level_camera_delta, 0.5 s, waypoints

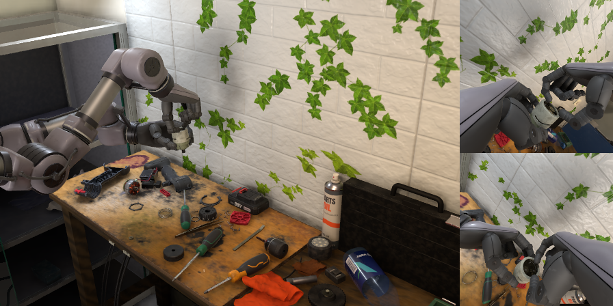R -135 484 1168, 11 99 -8, 57 0 82, 11, tips 16 27 108, 22 63 109, 5 43 73, -11 40 65, -27 38 59. L -142 517 1177, 63 13 -77, -78 8 -62, 33, tips 15 -21 124, 23 -72 125, 5 -65 126, -12 -43 56, -28 -40 51. Base. Camera 1462, -1 43 90, 100 3 0

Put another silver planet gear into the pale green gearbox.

R488468509504533498499t500502500i500502501m500500501r500500501l500500500 L500499500500500500485t507457482i499521494m500519492r500500500l500500500
